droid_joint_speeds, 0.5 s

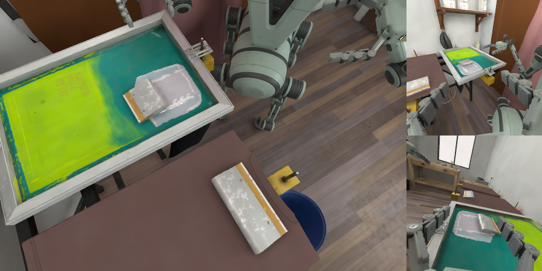R joints -15 30 64 133 -70 80 -35, 390 -350 890, 77 62 -13, 63 -78 5, 107. L joints 34 42 5 133 -72 79 2, 406 89 964, 20 -94 -29, -94 -27 22, 116. Torso joints 189. Camera 863 -73 1332, -36 -10 -93, -26 97 0

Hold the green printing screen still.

[-0.14, -0.16, 0.00, 0.13, -0.66, -0.25, 0.19, 0.12, 0.81, -0.22, -1.00, 0.09, -0.83, 0.10, 0.82, 0.00, 0.000]
